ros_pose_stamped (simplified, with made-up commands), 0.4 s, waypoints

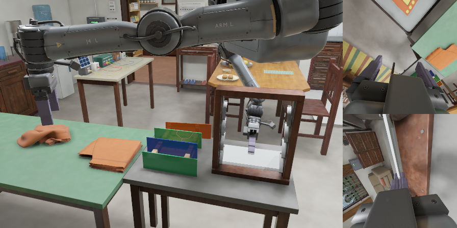R -111 -196 864, 38 67 -64, -31 -56 -77, 4. L 666 16 1232, 0 0 -100, 0 -100 0, 94. Base. Camera 476 778 1527, -19 -90 -40, -98 22 -2
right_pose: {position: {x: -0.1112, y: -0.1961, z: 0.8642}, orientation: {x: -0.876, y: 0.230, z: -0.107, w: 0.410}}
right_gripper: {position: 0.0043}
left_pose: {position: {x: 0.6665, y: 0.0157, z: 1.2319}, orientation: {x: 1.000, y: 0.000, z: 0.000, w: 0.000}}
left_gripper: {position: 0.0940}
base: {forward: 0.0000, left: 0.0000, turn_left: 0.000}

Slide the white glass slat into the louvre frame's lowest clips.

right_pose: {position: {x: -0.1102, y: -0.1942, z: 0.8636}, orientation: {x: -0.876, y: 0.230, z: -0.106, w: 0.410}}
right_gripper: {position: 0.0219}
left_pose: {position: {x: 0.6667, y: 0.0161, z: 1.2325}, orientation: {x: 1.000, y: 0.000, z: 0.000, w: 0.000}}
